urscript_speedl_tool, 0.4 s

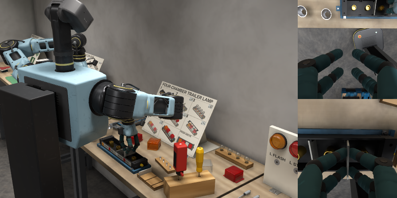R -95 742 1420, 2 100 -3, 61 -4 -79, 0, tips 19 -5 130, 19 8 130, -19 7 130, -19 -6 130. L -315 471 1510, 1 100 0, 59 -1 -81, 14, tips 19 15 131, 19 -15 131, -19 -14 131, -19 15 131. Base. Camera 1666, 0 33 94, 100 1 0

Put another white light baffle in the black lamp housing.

speedl(in_tool([0.000, -0.003, 0.024, 0.00, 0.00, 0.00]), a=5) # right
rq_move(255) # right
set_thumb([0.000, 0.000, 0.000]) # right
set_index([0.000, 0.000, 0.000]) # right
set_middle([0.000, 0.000, 0.000]) # right
set_ring([0.000, 0.000, 0.000]) # right
speedl(in_tool([0.000, 0.000, 0.000, 0.00, 0.00, 0.00]), a=5) # left
rq_move(223) # left
set_thumb([0.000, 0.000, 0.000]) # left
set_index([0.000, 0.000, 0.000]) # left
set_middle([0.000, 0.000, 0.000]) # left
set_ring([0.000, 0.000, 0.000]) # left
set_base([0.000, 0.000, 0.000])
